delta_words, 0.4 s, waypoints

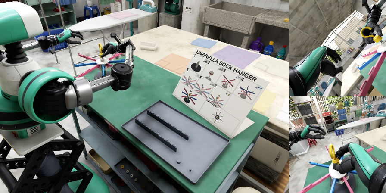R -268 551 1171, -78 62 -3, -16 -16 97, 19, tips 15 28 124, 23 61 125, 7 62 125, -10 43 56, -22 42 51. L -430 505 1282, 67 52 53, -58 81 -7, 18, tips 15 -30 125, 24 -63 125, 6 -63 125, -10 -40 66, -21 -39 60. Base. Camera 1578, 0 61 80, 100 0 0

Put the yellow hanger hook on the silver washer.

R down 3 close 15t501515496i499493498m499491497r500500500l501499500 L close 1t500500500r500500500l500500500 B500500500
